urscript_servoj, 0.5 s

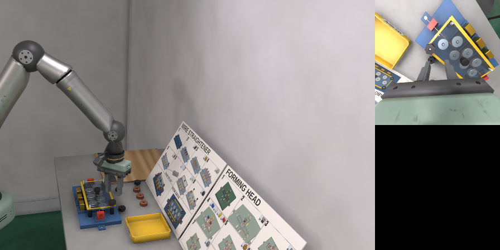R joints 48 26 -19 113 12 43 112, 245 -414 78, 0 0 -100, 10 99 0, 36. Torso joints 523. Base. Camera -945 -993 807, 91 25 -33, 29 -96 7
servoj([0.8441, 0.4509, -0.3236, 1.9768, 0.2028, 0.7463, 1.9580])
rq_move(172)
set_torso([0.523])
set_base([0.000, 0.000, 0.0000])

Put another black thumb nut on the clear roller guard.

servoj([0.8605, 0.4746, -0.0726, 1.9042, 0.0512, 0.7652, 1.4013])
rq_move(165)
set_base([0.000, 0.000, -0.0002])
